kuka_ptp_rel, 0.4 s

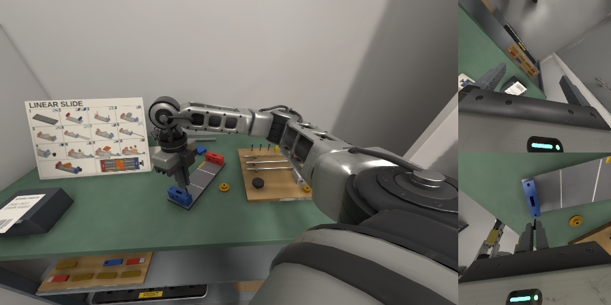R joints 76 43 -71 105 -92 103 39, 420 -174 111, -8 3 -100, 36 -93 -5, 7. L joints -35 134 53 96 125 -94 39, 420 262 301, 0 0 -100, 0 100 0, 110. Torso joints 436. Base. Head -43 36. Camera 104 -60 445, 59 -55 -59, -68 -73 0

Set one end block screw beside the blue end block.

R: PTP_REL {A1 -1.01, A2 0.10, A3 -0.53, A4 -0.14, A5 -0.86, A6 -0.94, A7 -0.31}
R: GRIP(0.0)
